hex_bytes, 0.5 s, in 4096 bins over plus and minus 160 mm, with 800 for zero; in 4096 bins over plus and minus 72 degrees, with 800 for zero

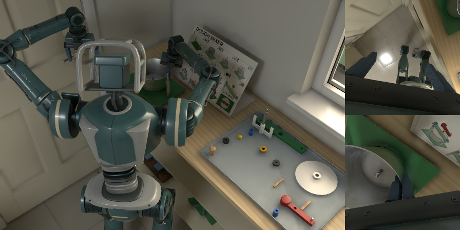R -30 1291 1517, -19 98 4, 98 20 -7, 4. L -388 1026 1307, 0 100 0, 100 0 -10, 110. Base. Camera 2203, -1 73 69, 100 1 0

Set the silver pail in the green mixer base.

8017AB801800800800FFF800800800800800800000800800800
